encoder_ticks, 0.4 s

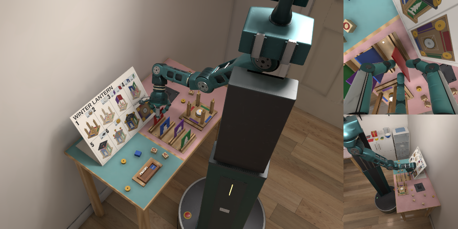R joints -74 34 46 36 -100 62, 138 442 96, -1 1 -100, 98 21 -1, 29, tips 0 -22 152, 19 11 151, -20 12 151. Torso joints 812. Base. Camera -913 44 1469, 60 19 -78, 31 -95 1
1204,2436,2576,2454,912,2753,29,0,-22,152,19,11,151,-20,12,151,812,0,0,2048

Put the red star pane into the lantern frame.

1204,2435,2579,2454,911,2754,20,0,-18,153,15,9,152,-16,10,153,812,0,0,2048
